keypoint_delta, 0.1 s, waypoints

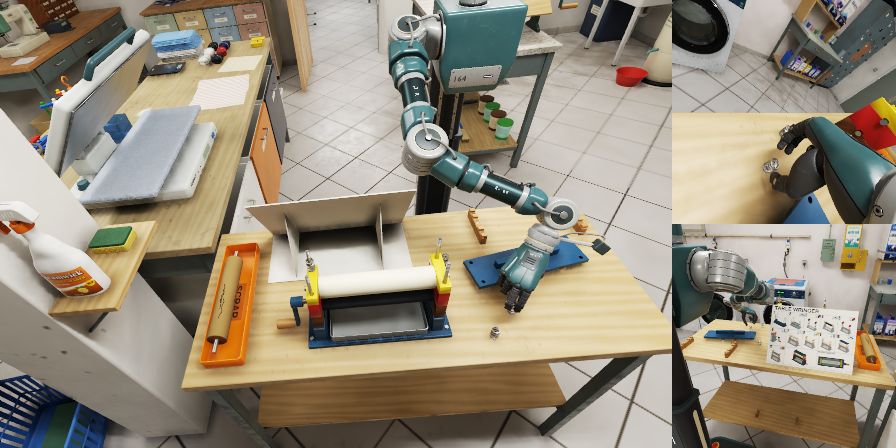R 365 755 455, -4 100 -5, -67 -6 -74, 35, tips 15 22 124, 23 71 125, 6 72 125, -10 40 66, -21 39 60. Base. Camera 1630, -7 71 70, 100 10 0

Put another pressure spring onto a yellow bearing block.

R501503501502500502497499495t500500500i500500500m500500500r500500500l500500500 B500500500
